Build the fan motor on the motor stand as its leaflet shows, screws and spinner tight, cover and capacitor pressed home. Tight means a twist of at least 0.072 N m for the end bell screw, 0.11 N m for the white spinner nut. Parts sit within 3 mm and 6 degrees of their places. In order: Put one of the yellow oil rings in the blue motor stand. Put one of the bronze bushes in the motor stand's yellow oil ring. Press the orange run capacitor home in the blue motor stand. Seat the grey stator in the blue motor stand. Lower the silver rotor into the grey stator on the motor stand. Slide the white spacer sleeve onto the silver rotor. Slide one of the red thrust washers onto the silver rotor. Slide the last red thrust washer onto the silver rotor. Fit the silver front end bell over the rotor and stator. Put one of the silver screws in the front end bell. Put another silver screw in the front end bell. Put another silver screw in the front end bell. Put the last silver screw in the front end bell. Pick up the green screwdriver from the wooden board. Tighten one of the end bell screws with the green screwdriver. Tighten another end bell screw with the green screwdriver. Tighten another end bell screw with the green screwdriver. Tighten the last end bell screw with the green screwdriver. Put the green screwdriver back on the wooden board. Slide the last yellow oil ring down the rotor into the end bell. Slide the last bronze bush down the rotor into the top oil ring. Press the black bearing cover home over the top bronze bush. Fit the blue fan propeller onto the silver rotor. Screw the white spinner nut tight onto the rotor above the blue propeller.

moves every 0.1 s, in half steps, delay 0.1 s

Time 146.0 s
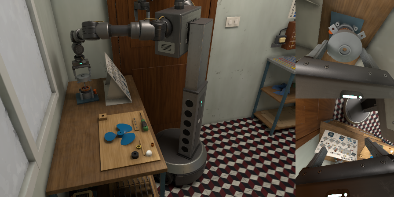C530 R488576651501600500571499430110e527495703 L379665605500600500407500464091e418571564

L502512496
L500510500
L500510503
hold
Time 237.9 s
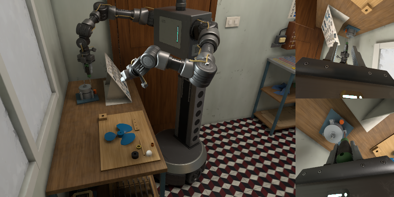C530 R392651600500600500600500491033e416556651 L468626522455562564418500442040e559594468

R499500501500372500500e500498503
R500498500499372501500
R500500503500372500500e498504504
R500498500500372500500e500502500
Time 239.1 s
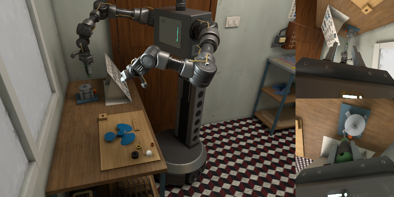C530 R392651600500600500410500543033e416555650 L468626522455562564418500442040e559594468

R501500499500372500500e498504504
R501500501500372500500
R501500501499372499500e500500503
R501504501500372500500
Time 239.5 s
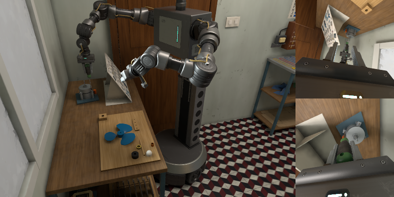C530 R392651600500600500406500466033e416555650 L468626522455562564418500442040e559593468

R500508500500390500500
R500508500500470500500
R500506500500562500500
R500504500500616500500
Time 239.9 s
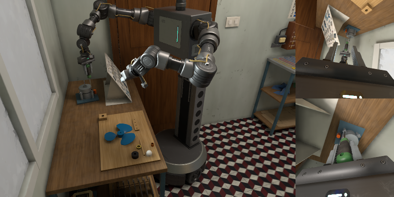C530 R392652600500600500431500428033e416556650 L468626522455562564418500442040e559593468

R500506500500628500500
R499506501499630499500
R499506501499630499500e495524510
R499506501500630500500
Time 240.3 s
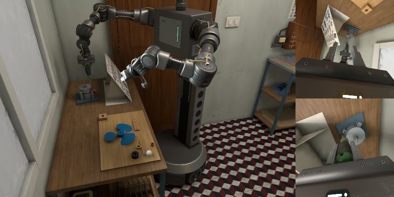C530 R392652600500600500400500506033e415561652 L468626522455562564418500442040e559593468

R500506500500630500500e498510504
R500506500500630500500
R499506501500630500500e500500503
R499506501500630500500
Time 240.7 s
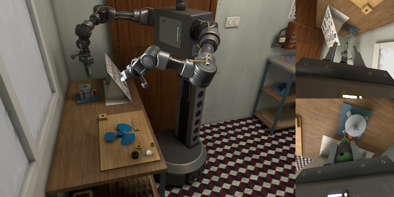C530 R392652600500600500442500582033e415562652 L468626522455562564418500442040e559594468

R499506501500630500500e500498503
R500506500500630500500
R500506500500630500500e500500500
R499506501500630500500e500500503
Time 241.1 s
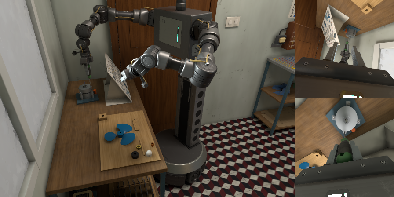C530 R392652600500600500528500596033e415562652 L468626522455562564418500442040e559593468

R500506503500630500500e500498503
R501506501500630500500e500498503
R500506500500630500500e500500500
R499506501500630500500e500502500
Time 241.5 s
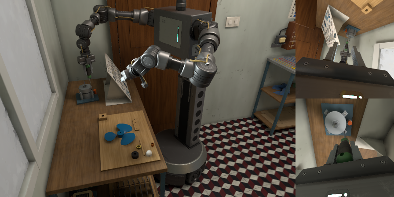C530 R392652600500600500592500539033e415562652 L468626522455562564418500442040e559594468

R499506501500630500500e499508501
R500506500500630500500e498506504
R500506500500630500500e500502500
R501506501500630500500e500504500
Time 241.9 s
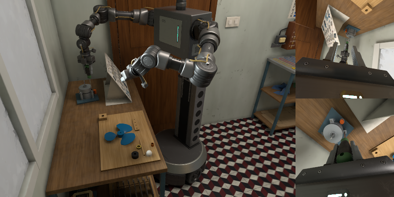C530 R392652600500600500582500443033e415562652 L468626522455562564418500442040e559593468

R501506501500622500500e500502500
R499504501499582499500
hold
hold
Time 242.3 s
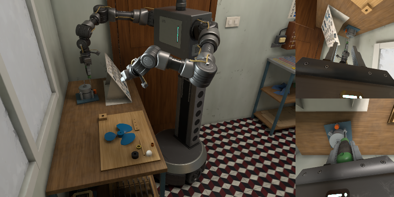C530 R392652600500600500539500408033e415562652 L468626522455562564418500442040e559594468

R501504501500502500500
hold
hold
R500494500500452500500
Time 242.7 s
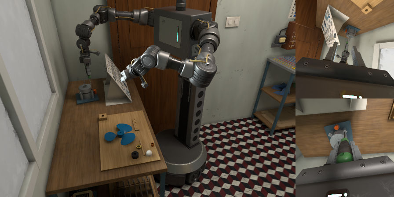C530 R392652600500600500538500407033e415562652 L468626522455562564418500442040e559593468

R500484500500402500500
R500486500500374500500e506464492
R501496501500372500500
R501502501500372500500
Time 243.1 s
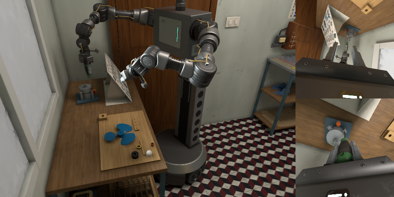C530 R392651600500600500591500460033e416557651 L468626522455562564418500442040e559594468

R500502500500374500500e502492496
R499500499500372500500e500500497
R499500501500372500500
R499500501501372501500e501496499
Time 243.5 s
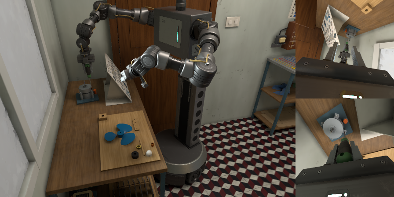C530 R392651600500600500593500536033e416556651 L468626522455562564418500442040e559593468

R500498500500372503500
R501498499500372500500e500502500
R501498499500372500500
R500500500500374500500e499506501
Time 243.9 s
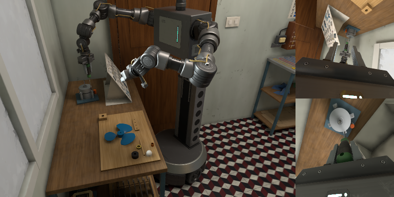C530 R392651600500600500520500598033e416555650 L468626522455562564418500442040e559594468

R500500500500372500500
R500500500500372500500e499504501
R500498500500372500500e498506504
R501500501500372500500
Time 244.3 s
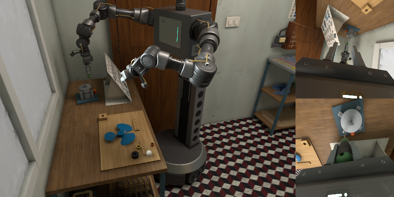C530 R392651600500600500446500584033e416556650 L468626522455562564418500442040e559593468

R500500500500372500500e500502503
R501498499500372500500
R501498501500372500500e499504501
R501498499500372500500
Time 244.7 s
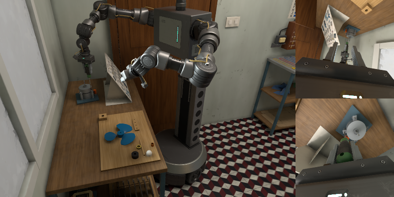C530 R392651600500600500400500510033e416555650 L468626522455562564418500442040e559593468

R501502501500374500500e499506501
R501506501500372500500
R501508501500388500500
R500508500500472500500
